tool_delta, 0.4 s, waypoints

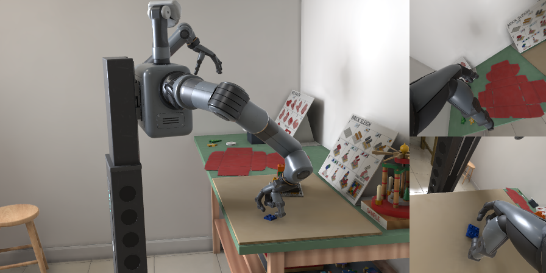R 205 605 1560, -3 100 4, -55 -5 83, 26, tips 17 17 108, 27 76 109, 6 44 75, -13 41 67. L 9 182 2346, 0 100 0, -96 0 -27, 96, tips 17 13 122, 29 -106 123, 6 -107 125, -18 -107 121. Base. Camera 629, -1 21 98, 100 3 0

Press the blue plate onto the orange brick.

R500499517500500500491t500505500i500492500m500500500r500500500 L500500500 B500500500
